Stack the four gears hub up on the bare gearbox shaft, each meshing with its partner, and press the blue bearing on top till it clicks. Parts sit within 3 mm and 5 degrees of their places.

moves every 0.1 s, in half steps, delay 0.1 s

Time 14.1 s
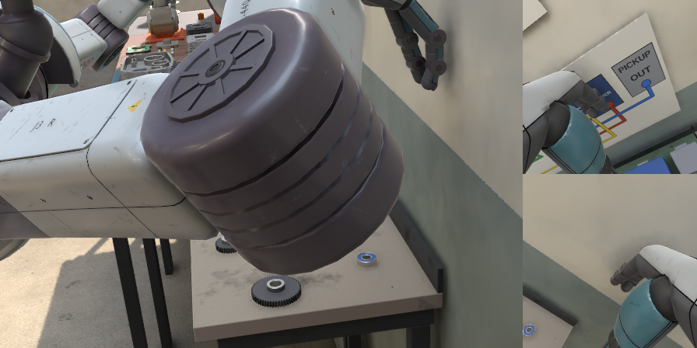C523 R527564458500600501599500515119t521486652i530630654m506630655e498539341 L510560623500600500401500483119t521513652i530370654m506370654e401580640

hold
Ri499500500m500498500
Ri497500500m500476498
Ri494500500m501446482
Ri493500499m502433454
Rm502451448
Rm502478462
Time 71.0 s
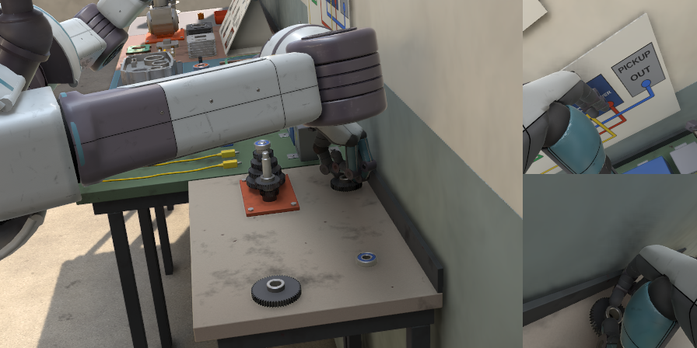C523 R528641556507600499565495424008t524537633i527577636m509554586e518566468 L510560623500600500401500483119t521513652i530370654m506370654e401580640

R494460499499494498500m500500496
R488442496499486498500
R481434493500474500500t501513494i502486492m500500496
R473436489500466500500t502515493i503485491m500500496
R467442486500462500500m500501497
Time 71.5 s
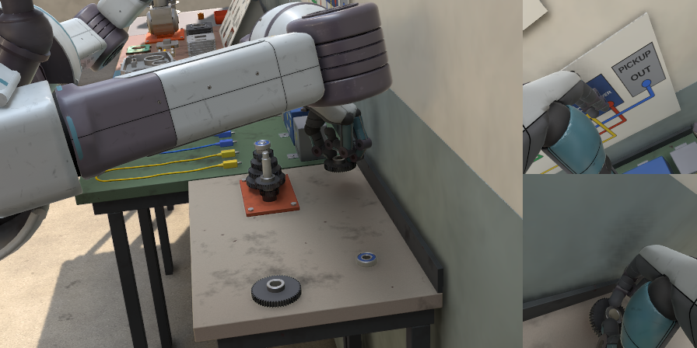C523 R525629555508600500575494434008t524537633i526577636m509554581e519558465 L510560623500600500401500483119t521513652i530370654m506370654e401580640

R459448486501462502500t501515493m500501498
R454454485499462503500m500501499
R451458485498462501500
R444466482500462500500
R442472481501462502500
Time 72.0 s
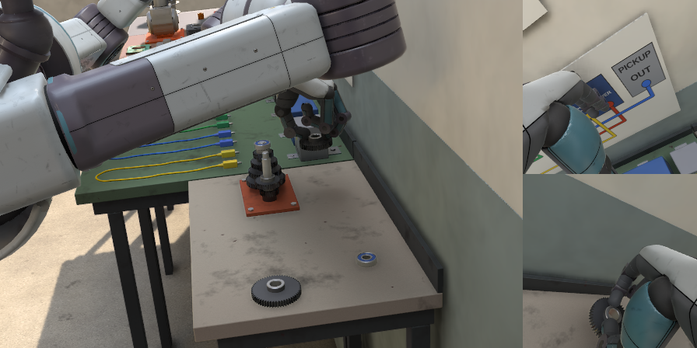C523 R514617551508600503593494463009t524537633i528577636m509556579e521546455 L510560623500600499401500483119t521513652i530370654m506370654e401580640

R441480480499462503500
R441486480498462501500e500462471
R439494478500462500500e493450476
R441500480500464500500e498464475
R453506484499472503500e499486484
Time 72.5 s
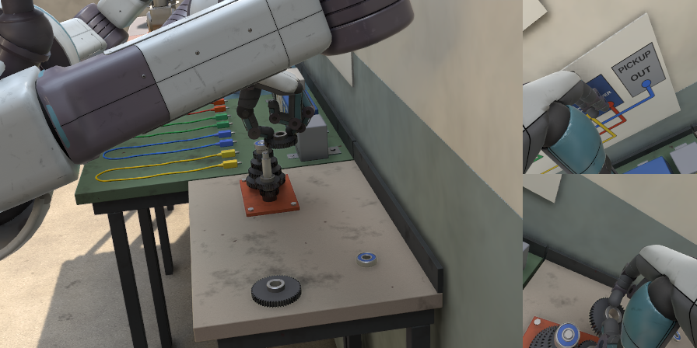C523 R498613546507600505600493498009t524537633i528577636m509556579e522536447 L510560623500600499401500483119t521513652i530370654m506370654e401580640

R469508490499482503500
R487504495499490503500
hold
R500498500
hold
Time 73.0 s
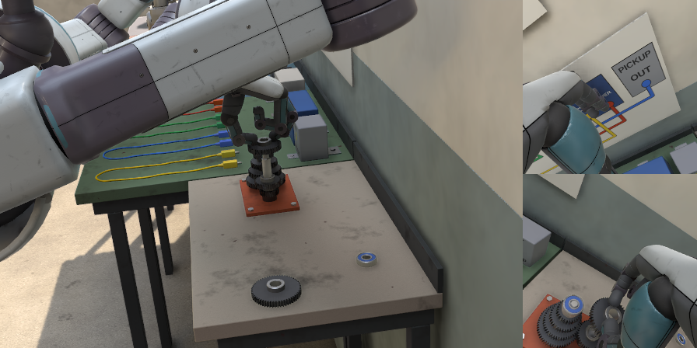C523 R492614544505600506599494510009t524537633i528577636m509556579e522535444 L510560623500600500401500483119t521513652i530370654m506370654e401580640

R498500501
R498504501500496500500
R498508501500490500500
R500514500t503515493i502485492
R499520498
R500524500
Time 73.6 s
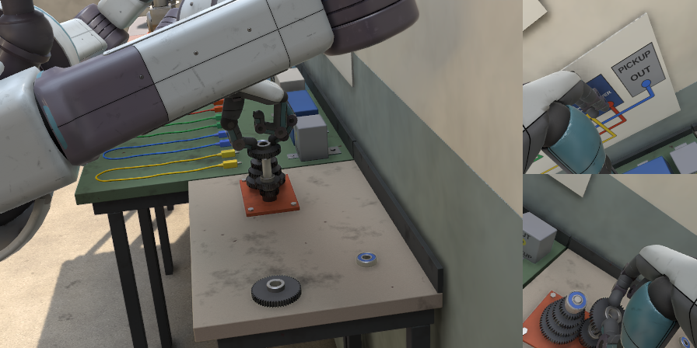C523 R492617544505600506599494515009t525537633i528577636m509556579e522536444 L510560623500600500401500483119t521513652i530370654m506370654e401580640

R500528500
R500536500
R497540499
R498532501
R498524501
